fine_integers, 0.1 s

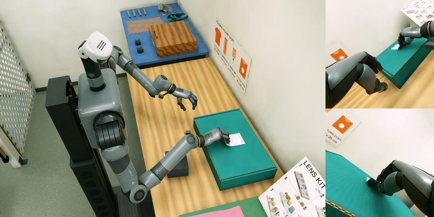R 621 -103 107, 74 -1 -67, 67 0 74, 0, tips 17 41 123, 24 54 124, 6 54 124, -13 53 121. L 499 143 143, 26 -25 -93, -87 35 -34, 39, tips 17 -19 124, 26 -75 124, 6 -75 124, -15 -75 121. Base. Camera 163 -934 1214, 12 72 -69, 97 -22 -6
62067,-10322,10742,17261,17192,7585,0,1670,4071,12313,2414,5416,12407,560,5420,12419,-1307,5259,12084,49937,14275,14320,-16613,25146,-5530,3930,1716,-1872,12370,2606,-7453,12437,560,-7451,12411,-1513,-7539,12085,0,0,0

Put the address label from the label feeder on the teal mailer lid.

61501,-10273,11020,17390,17252,7612,0,1626,4036,12314,2409,5461,12402,560,5560,12429,-1313,5426,12093,49909,14253,14339,-16611,25143,-5528,3977,1723,-1840,12374,2598,-7473,12440,560,-7395,12416,-1530,-7522,12084,-12,0,-1
